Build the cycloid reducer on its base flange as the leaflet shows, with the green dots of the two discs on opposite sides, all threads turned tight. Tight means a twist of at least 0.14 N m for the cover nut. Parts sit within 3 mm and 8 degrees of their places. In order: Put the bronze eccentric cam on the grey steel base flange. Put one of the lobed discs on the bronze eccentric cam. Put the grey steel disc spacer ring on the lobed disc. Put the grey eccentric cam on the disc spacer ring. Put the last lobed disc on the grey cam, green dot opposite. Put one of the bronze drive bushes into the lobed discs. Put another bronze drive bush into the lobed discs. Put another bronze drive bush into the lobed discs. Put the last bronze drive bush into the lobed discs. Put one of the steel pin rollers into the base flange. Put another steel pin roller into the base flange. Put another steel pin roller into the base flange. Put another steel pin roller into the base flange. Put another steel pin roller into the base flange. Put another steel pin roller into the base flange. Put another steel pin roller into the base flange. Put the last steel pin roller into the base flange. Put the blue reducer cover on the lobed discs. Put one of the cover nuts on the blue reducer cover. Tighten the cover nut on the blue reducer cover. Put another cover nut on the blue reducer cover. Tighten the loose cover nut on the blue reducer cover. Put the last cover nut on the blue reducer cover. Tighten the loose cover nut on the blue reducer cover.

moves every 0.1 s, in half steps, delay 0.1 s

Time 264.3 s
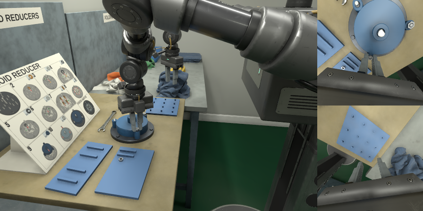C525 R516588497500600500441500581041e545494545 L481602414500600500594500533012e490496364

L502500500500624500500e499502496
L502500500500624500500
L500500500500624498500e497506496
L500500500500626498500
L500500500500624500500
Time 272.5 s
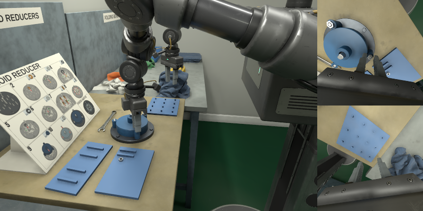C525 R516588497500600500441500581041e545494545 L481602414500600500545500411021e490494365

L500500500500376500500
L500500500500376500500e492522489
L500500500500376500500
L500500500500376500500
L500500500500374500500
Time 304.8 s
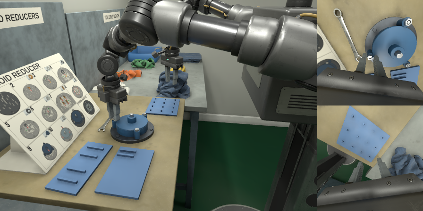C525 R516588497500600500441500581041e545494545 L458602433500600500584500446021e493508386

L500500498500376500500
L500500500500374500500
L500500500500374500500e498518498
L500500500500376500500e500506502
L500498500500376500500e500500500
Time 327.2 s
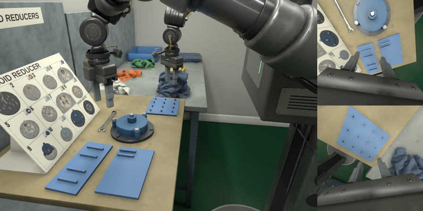C525 R516588497500600500441500581041e545494545 L457572405500600500571500430060e494483357

done
